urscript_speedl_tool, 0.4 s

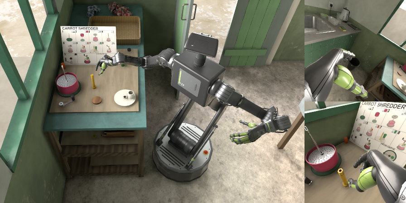R -344 1418 1464, -53 79 -31, -50 0 86, 21, tips 15 22 124, 15 71 125, 6 43 75, -10 40 66, -21 39 60. L 477 1198 832, -71 50 50, 57 -1 82, 96, tips 15 12 123, 21 -106 124, 4 -106 125, -13 -107 122, -28 -104 102. Base. Camera 1575, 2 77 64, 100 -3 0

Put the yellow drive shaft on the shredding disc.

speedl(in_tool([0.002, -0.003, 0.085, 0.00, 0.00, 0.00]), a=5) # right
rq_move(200) # right
set_thumb([0.000, 0.000, 0.000]) # right
set_index([0.000, 0.000, 0.000]) # right
set_middle([0.000, 0.000, 0.000]) # right
set_ring([0.000, 0.000, 0.000]) # right
set_little([0.000, 0.000, 0.000]) # right
speedl(in_tool([0.000, 0.000, 0.000, 0.00, 0.00, 0.00]), a=5) # left
rq_move(0) # left
set_thumb([0.000, 0.000, 0.000]) # left
set_index([0.000, 0.000, 0.000]) # left
set_middle([0.000, 0.000, 0.000]) # left
set_ring([0.000, 0.000, 0.000]) # left
set_little([0.000, 0.000, 0.000]) # left
set_base([0.000, 0.000, 0.000])
